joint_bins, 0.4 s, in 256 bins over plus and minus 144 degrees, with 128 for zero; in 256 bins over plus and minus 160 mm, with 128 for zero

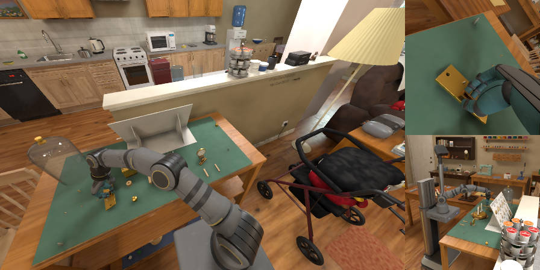R joints -31 59 26 52 -5 59 -56, 429 423 40, 4 -26 -96, -18 95 -26, 7, tips 13 31 104, 20 51 105, 5 51 105. Torso joints 532. Base. Camera 17 129 659, 68 -27 -68, -37 -93 0

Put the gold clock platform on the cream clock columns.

130 120 128 132 130 129 134 0 128 128 128 128 128 128 128 127 127 128 128 128 128
